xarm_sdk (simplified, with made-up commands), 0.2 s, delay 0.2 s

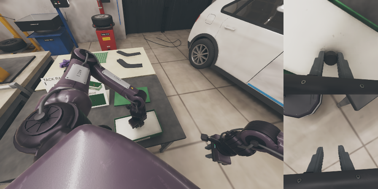R 390 -195 133, 0 0 -100, 96 28 0, 30. L 309 216 73, 1 3 -100, 96 -27 0, 25. Base. Head 36 50. Camera 118 45 720, 52 37 -77, 58 -81 0
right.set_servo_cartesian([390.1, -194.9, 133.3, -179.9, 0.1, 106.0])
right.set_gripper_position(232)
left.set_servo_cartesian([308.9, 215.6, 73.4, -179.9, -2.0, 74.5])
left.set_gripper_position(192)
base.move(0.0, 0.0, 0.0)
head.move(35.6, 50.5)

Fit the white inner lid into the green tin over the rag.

right.set_servo_cartesian([390.5, -195.2, 133.2, -179.9, 0.0, 106.0])
left.set_servo_cartesian([308.4, 219.3, 54.7, -180.2, -0.4, 74.6])
left.set_gripper_position(0)
